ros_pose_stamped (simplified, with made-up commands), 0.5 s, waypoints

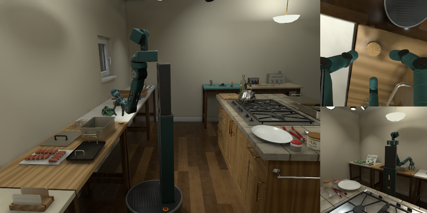R 281 -359 102, 0 0 -100, 47 88 0, 68, tips 0 -42 152, 37 21 153, -37 21 153. Base. Camera 114 1749 685, -11 -96 -24, -99 12 -3
pose: {position: {x: 0.2811, y: -0.3591, z: 0.1025}, orientation: {x: -0.244, y: -0.970, z: -0.001, w: 0.001}}
gripper: {position: 0.0684}
thumb: {thumb_x: 0.0000, thumb_y: -0.0423, thumb_z: 0.1520}
index: {index_x: 0.0369, index_y: 0.0213, index_z: 0.1528}
middle: {middle_x: -0.0369, middle_y: 0.0213, middle_z: 0.1528}
base: {forward: 0.0000, left: 0.0000, turn_left: 0.000}

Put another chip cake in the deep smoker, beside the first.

pose: {position: {x: 0.2820, y: -0.3598, z: 0.0178}, orientation: {x: -0.243, y: -0.970, z: 0.000, w: 0.000}}
thumb: {thumb_x: 0.0000, thumb_y: -0.0416, thumb_z: 0.1520}
index: {index_x: 0.0352, index_y: 0.0204, index_z: 0.1529}
middle: {middle_x: -0.0352, middle_y: 0.0204, middle_z: 0.1529}
base: {forward: 0.0001, left: 0.0000, turn_left: 0.000}
